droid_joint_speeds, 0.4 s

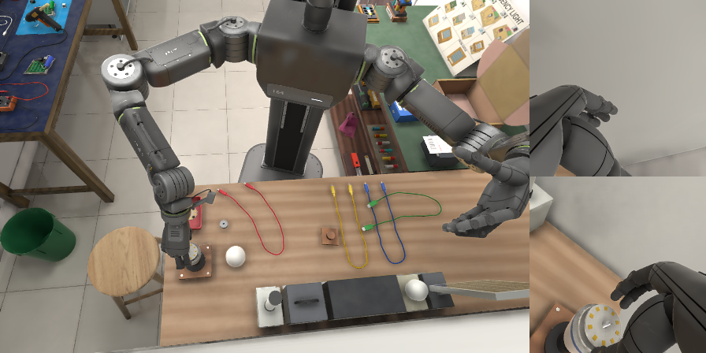R joints 93 47 -101 95 65 -52 46, 612 -191 141, 0 0 -100, 98 21 0, 51, tips 12 8 105, 20 71 105, 5 71 105, -8 34 56, -18 33 50. L joints 74 56 -22 96 101 -63 98, 540 237 563, 15 -98 10, -94 -11 33, 81, tips 13 10 103, 18 -89 104, 3 -89 105, -11 -90 102, -24 -88 86. Torso joints 657. Base. Camera 767 1 898, -48 -6 -88, -22 97 6

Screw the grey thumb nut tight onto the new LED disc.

[0.06, 0.01, 0.05, 0.01, 0.07, -0.07, -0.05, 0.37, 0.000, 0.000, 0.000, 0.000, 0.000, 0.000, 0.000, 0.000, 0.000, 0.000, 0.000, 0.000, 0.000, 0.000, 0.000, 0.00, 0.00, 0.00, 0.00, 0.00, 0.00, 0.00, 0.00, 0.000, 0.000, 0.000, 0.000, 0.000, 0.000, 0.000, 0.000, 0.000, 0.000, 0.000, 0.000, 0.000, 0.000, 0.000, 0.000, 0.000, 0.000, 0.000]
